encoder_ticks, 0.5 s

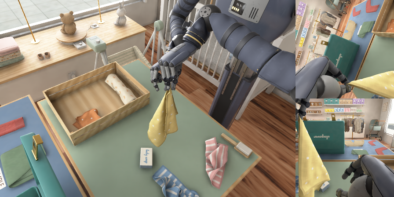R joints -14 34 -34 130 -23 -44 90, 411 -96 1018, 41 55 -73, 91 -32 26, 12, tips 15 28 124, 16 66 125, 6 43 73, -10 40 65, -21 39 59. L joints 78 20 -84 118 33 -100 57, 500 23 1167, 22 34 -91, -91 41 -7, 0, tips 14 -41 125, 16 -53 126, 6 -45 63, -10 -43 56, -22 -41 51. Torso joints 878. Base. Camera 872 329 1604, -46 -51 -72, -76 65 3
1885,2432,1659,3528,1783,1544,3076,12,15,28,124,16,66,125,6,43,73,-10,40,65,-21,39,59,2930,2280,1091,3386,2427,905,2694,0,14,-41,125,16,-53,126,6,-45,63,-10,-43,56,-22,-41,51,878,0,0,2048

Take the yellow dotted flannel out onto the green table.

1799,2286,1691,3490,1599,1584,3173,17,15,24,124,15,69,126,6,43,74,-10,40,66,-21,39,60,2934,2224,1085,3331,2429,818,2775,0,17,-62,118,21,-31,116,6,-45,63,-11,-43,56,-21,-41,51,878,0,0,2048
